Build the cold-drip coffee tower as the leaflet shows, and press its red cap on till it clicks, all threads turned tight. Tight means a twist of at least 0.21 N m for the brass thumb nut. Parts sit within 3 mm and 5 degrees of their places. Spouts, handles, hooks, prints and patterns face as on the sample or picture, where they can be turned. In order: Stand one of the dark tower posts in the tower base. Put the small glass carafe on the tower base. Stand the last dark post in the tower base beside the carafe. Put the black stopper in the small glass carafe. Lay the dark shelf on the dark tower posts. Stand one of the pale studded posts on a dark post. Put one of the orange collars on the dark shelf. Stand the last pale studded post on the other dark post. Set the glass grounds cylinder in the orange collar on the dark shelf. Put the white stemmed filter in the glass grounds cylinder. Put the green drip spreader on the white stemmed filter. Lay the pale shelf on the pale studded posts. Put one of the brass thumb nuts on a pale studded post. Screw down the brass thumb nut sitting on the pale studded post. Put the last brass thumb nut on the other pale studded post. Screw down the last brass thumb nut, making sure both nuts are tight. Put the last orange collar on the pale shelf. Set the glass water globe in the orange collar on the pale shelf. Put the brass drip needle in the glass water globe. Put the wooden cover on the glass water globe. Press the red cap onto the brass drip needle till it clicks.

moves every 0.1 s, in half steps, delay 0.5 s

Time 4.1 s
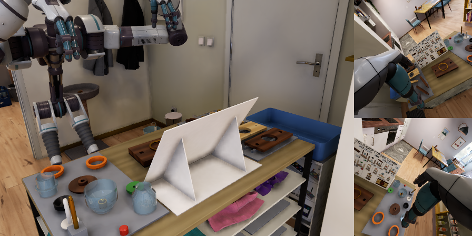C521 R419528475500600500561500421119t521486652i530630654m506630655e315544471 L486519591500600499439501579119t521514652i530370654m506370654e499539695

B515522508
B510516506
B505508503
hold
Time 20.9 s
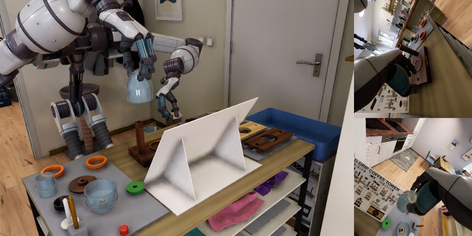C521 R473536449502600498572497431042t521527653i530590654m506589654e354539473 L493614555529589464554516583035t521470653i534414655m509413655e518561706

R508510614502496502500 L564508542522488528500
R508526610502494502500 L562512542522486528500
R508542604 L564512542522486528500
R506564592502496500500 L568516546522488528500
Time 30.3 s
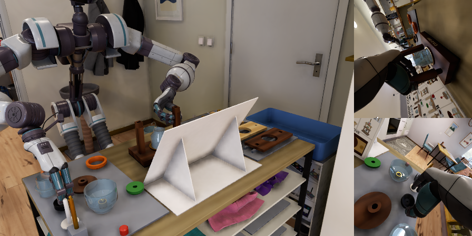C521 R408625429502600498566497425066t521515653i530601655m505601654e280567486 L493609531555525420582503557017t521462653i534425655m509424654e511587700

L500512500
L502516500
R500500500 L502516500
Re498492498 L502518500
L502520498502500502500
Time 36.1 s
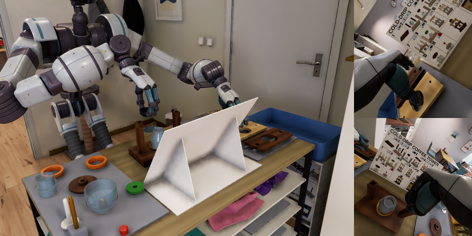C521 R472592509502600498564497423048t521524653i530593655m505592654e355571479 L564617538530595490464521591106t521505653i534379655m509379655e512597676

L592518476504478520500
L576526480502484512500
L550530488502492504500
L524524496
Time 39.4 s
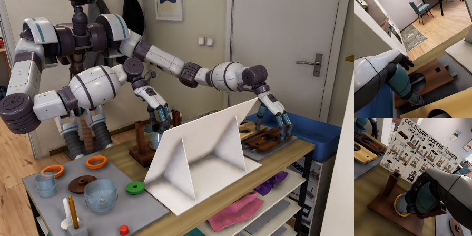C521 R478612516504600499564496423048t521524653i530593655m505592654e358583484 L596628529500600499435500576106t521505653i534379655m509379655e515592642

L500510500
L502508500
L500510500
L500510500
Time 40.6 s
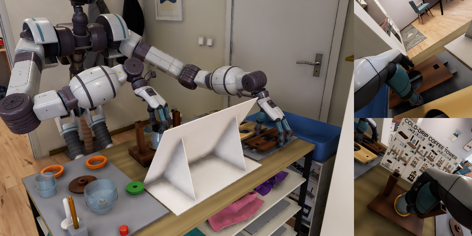C521 R478612516504600499564496423048t521524653i530593655m505592654e358583484 L596634529500600500435500576106t521505653i534379655m509379655e514594642

Rt500499500i500501500m500501500 Lt501494500i500504500m500505500
R500502500 Lt500491500i500507500m500508500
Rt500500499i500501500m500502500 Lt500490500i500510500m500510500
Rt500499500i500501500 Lt500495500i500509500m500505500
Rt500495500i500505500m500505500 Lt500494501i499499500m500502500
Rt500491500i500508500m500508500 L498500500t501480501i499503501m500506500
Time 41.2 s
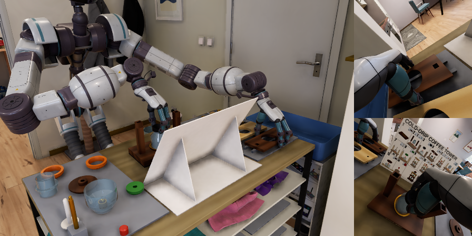C521 R478612516504600499565496424050t521522653i530593655m505592654e358583484 L595635530500600500435500576105t521504653i534379655m509379655e513594643

Rt500493500 Lt501469500i499509501m500512499
Rt500497500i500503500 Lt501469499i499514501m500515499
Rm501501500 Lt501470498m500517498
Li499515501
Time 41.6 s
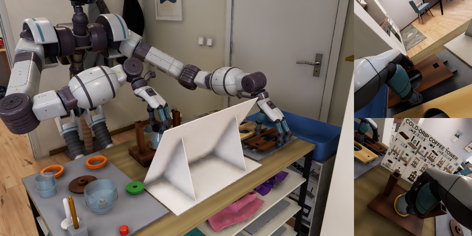C521 R478612516504600499566496425053t521521653i530595655m505594654e358583484 L595635530500600500435500576092t521499653i534387655m509386655e513594643

hold
hold
hold
R500480500 L500486500e506488502
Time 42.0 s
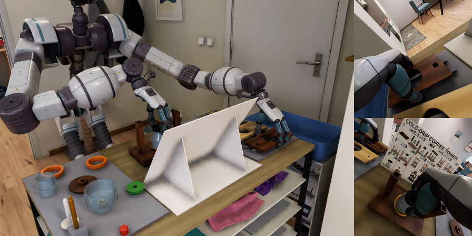C521 R478612516504600499566496425068t521514653i530602655m506602654e358583484 L595635530500600500435500576090t522495654i533385655m509385655e513594643

R496460502t501498500i500501499m500502500 L500466500e510482504
R476446516500498500500t501495500i500505499m500506500 L502436500
R450452532500494500500t500492500i500508500m500509500e480478486 L498418502
R426464546500488500500t500491500i500509500m500509500e460482484 L496396500
R412482552500482502500e444492486 L494390500
R402500550500480502500e430502490 L490388498
R400508538500480502500e414500488 L488388498500502502500
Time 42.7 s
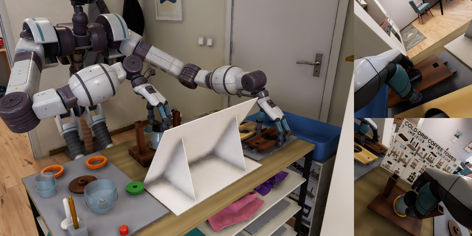C521 R477607517504600499566496425069t521513653i530603654m506603654e358580483 L595631530500600500435500576090t522495653i533385655m509385655e515592643

R398518510500480504500 L484390498
R402524480500480504500 L482390498500502500500
R412532450502480502500 L474392496
R424536430502480502500e340470506 L466394496502502500500
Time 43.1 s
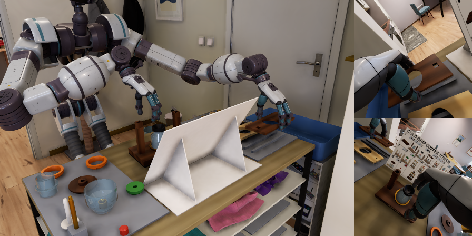C521 R464601525504600499571496430087t521505653i530612654m506612654e351578480 L595613530500600499435501576090t522495653i533385655m509385655e518586643

R434538418502480502500e348460514 L458398496
R442538414500480502500e362456518 L454400494500502500500t500470499i500514501
R446540412500480500500 L442408494
R448542410500480500500 L432418492500502502500
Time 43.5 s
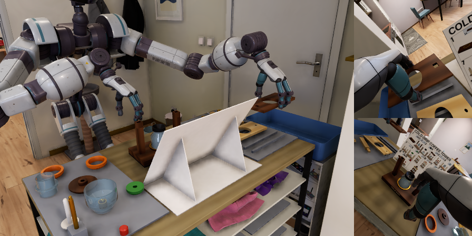C521 R441605527503600498582496443089t521504653i530612654m506613654e320577478 L591587529500600499436501577090t522495653i533385655m509385655e522576641

R450544414502482500500 L418428490
R456548424502486500500 L408442488502502502500e502484488
R470548446500492500500 L400460488
R484540470 L396476488500504502500
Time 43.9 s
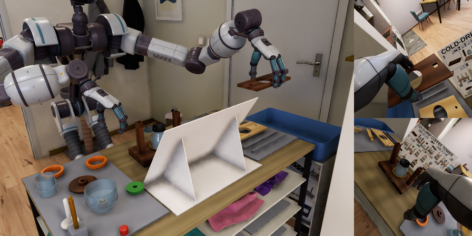C521 R428613510502600498590497456089t521504653i530612654m506613654e292568482 L582565528500600499437501578090t522496654i534385655m509385655e523568638

R496524490 L392490488
L390504488
R500500500 L390514488502502502500
L390522486e490520488
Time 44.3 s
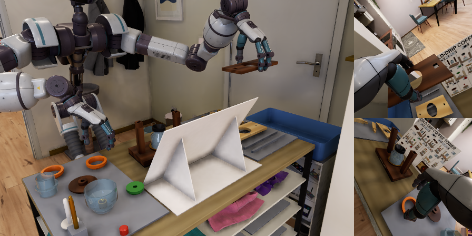C521 R419621494502600499594498466089t521504653i530612654m506613654e279564486 L567552527500600499438501578090t521496654i534386655m509385654e524566636

L392528486e498504502
L394532488500502502500e502498504
L396534490e504492506
L396540488500504502500e498502496
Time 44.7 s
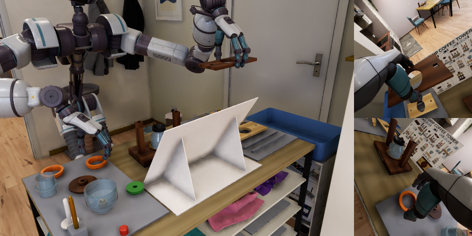C521 R417627490502600499595498468089t521503653i530612654m506613654e276564487 L542549524500600499439501579090t521496654i534386655m509385654e522570633

L398542488e498498494
L398552488e498500492
L404554490500502502500e494510488
L410562490
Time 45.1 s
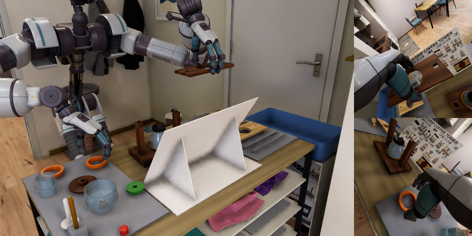C521 R417627490502600499595498468089t521503653i530612654m506613654e276564487 L519555522500600499440501580090t521496654i534386655m509385654e522570633

L418572492
L430580492502502502500
L446588494t502470498m499516499
L460590496500502502500
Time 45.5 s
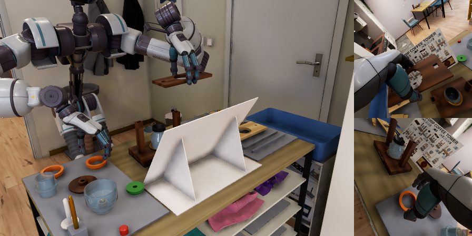C521 R417627490502600499595498467089t521503653i530612654m506613654e276564487 L500563519500600499441501580090t521496654i534386655m509385654e522570633

L478576498e488538518
L492556500e494522518
L500528500
hold
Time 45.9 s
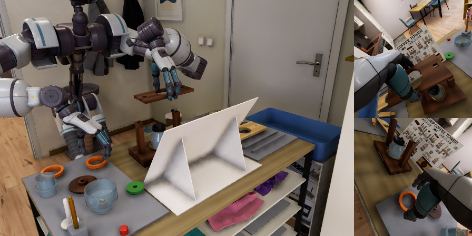C521 R417627490502600499595498467089t521503653i530612654m506613654e276564487 L483578518500600499441501581090t521496654i534386655m509385654e518578629

hold
hold
hold
L500504500
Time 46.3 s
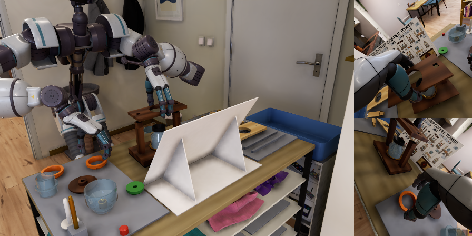C521 R417626490502600499595498467089t521503653i530612654m506613654e276564487 L478595517499600499442500582090t522496654i534385655m509385655e515587632

L500508500
L498510500498500500500
L498508500
L498510500
L500510500
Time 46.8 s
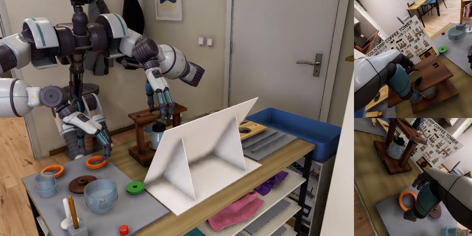C521 R417627490502600499595498467089t521503653i530612654m506613654e276564487 L478595517499600499442500582090t522496654i534385655m509385655e515587632

L500508500
hold
hold
Lt501482500i499508501m499510500
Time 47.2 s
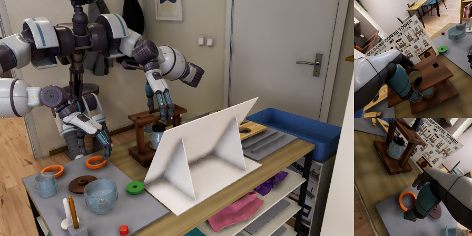C521 R417627490502600499595498467089t521503653i530612654m506613654e276564487 L477597517499600498442501582090t522496654i534385655m509385655e515588633

L500500500t500497500i500501500m500502500
Lt500501500i500499500m500499500
hold
Lt500500501i500499500m500499500
L500496500i500499500m500499500
L500478500t500503500i500496500m500496500
L504458504i500500499m500501500
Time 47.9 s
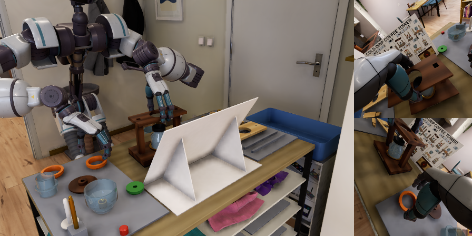C521 R417627490502600499595498467089t521503653i530612654m506613654e276564487 L477598517499600498442501582093t522498653i534384655m509384655e514589634

L520448524500506500500i500504500m500506500
L542450546500512498500t500502500i500508500m500510500
L562466568500522496500i500510500m500511500e534466596
L568486580498532494500t500501500i500511500m500511500
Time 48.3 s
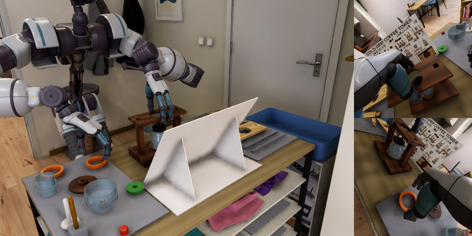C521 R417627490502600499595498467089t521503653i530612654m506613654e276564487 L477597517499600498442501582096t522499654i534382655m509382655e514588633

L572502584498536492500t500501500i500510500m500511500
L570506582500538492500i500510500m500511500
L570510580500538492500t500501500i500510500m500511500
L568512580500540494500t500501500i500511500m500511500
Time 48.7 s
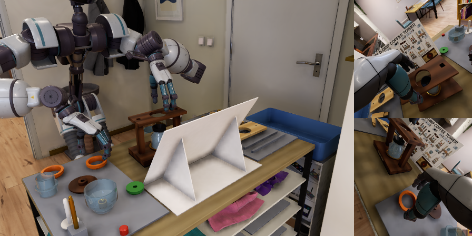C521 R416627490502600499595498467089t521503653i530612654m506613654e276564487 L485587525501600498450502586091t522502654i534389655m509391655e519582643

L570516580500540494500i500511500m500505500
L570516580500538494500t500501500i500506500m500505500
L570518580500538494500t500499500i500501500m500501500e482446616
L568520580498538492500t500488501i499504498m500506498e478442608
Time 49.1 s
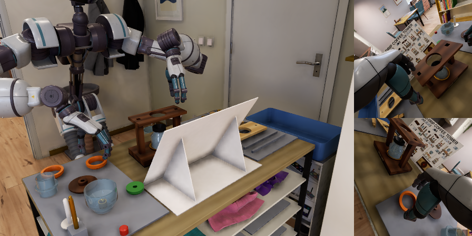C521 R417627490502600499595498467089t521503653i530612654m506613654e276564487 L500588542507600496475505597079t521503654i534403655m509405655e522577672

L570522578498538492500t500500499i500502500m500501500e478442590
L568526578500538494500t500500499
L568526578500538494500t500499499
L568530578500538492500t500493500
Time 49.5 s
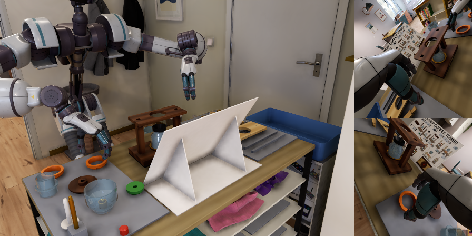C521 R417627490502600499595498468089t521503653i530612654m506613654e276564487 L514591559511599494504506600071t521504654i534412655m509413655e519567698

L566536576500538492500t500490500
L564540574502538492500t500489500
L562550570502540492500t500489500
L558558564500538492500t500489500
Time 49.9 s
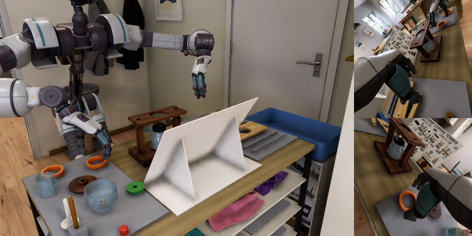C521 R417627490502600499595498467089t521503653i530612654m506613654e276564487 L527595573514598489528506596066t521501653i534414655m509414655e516558712

L550574556500534492500t500489500
L538582546502526494500t500489500
L522576528502516496500t500497500i500501500m500501500
L510558512t501488498i499507498m500506498
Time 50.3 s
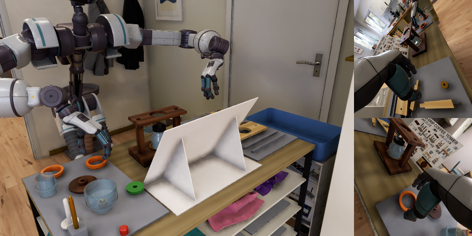C521 R417627490502600499595498467089t521503653i530612654m506613654e276564487 L541603589517597485554504584054t522489653i534414655m509414655e511551722

L502532502502502498500t500499500i500500499m501500500
Lt500497500i500498500m500498500
Lt500496500i500499500m499500500
Lt501485497i499506499m499507498
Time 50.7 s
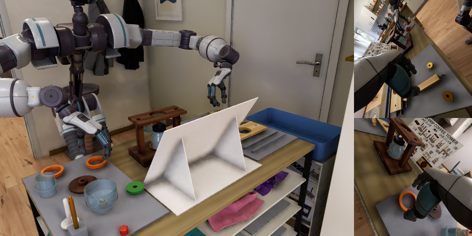C521 R417627490502600499595498467089t521503653i530612654m506613654e276564487 L551620600517596480572502570041t522475653i534414655m509414655e510554724

L500502500t499499500i500499500m500499500
L500514500t499504501
L498526498
L498536498i500498501
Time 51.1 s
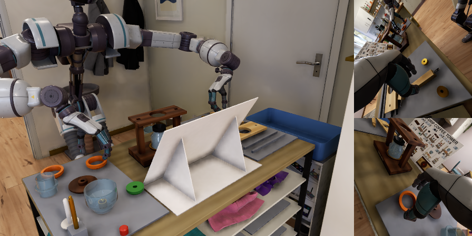C521 R417627490502600499595498467089t521503653i530612654m506613654e276564487 L551624600518596481572501569035t522471653i534415654m509415654e510555723

L500540500
L500536500
L500528500t500498500i500502500m500501500
L500518500t500495500i500505499m500504500e500498500
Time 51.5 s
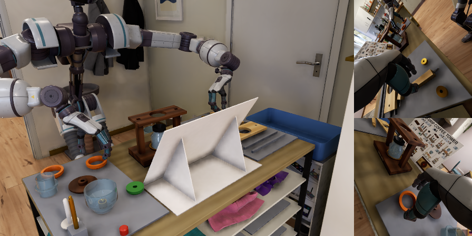C521 R417627490502600499595498467089t521503653i530612654m506613654e276564487 L551627600518596481572500569034t521469653i534415654m509414654e510556723

Li500506499
L502502500t500496500i500505500m500504500
Lt500497500m500504500
Lt500497500i500503500m500504500
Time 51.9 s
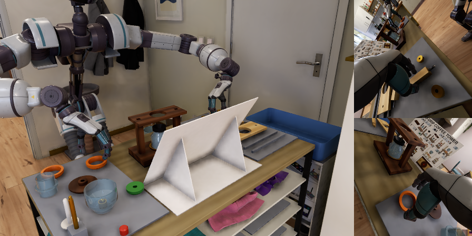C521 R417627490502600499595498467089t521503653i530612654m506613654e276564487 L551634600518596481572501569035t521470653i534414655m509414654e510559722

Lt500496500i500504500m500504500
Lt500501500i500505500m500499500
Lt500494498i500502499m500502499
L500500500t502480494i499508497m500509497
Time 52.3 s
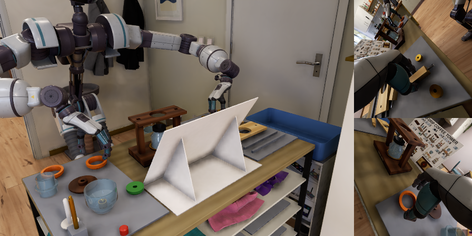C521 R416627490502600499595498467089t521503653i530612654m506613654e276564487 L551635600518596481572501569024t522464653i534420654m509419654e510559721

L500486500t504467488i498514495m499515494
L498468498t504465486i497516494m499516493
L484448490500498502500t503471489i498514495m499514494
L464438478500498506500t502477492i498512496m499512495
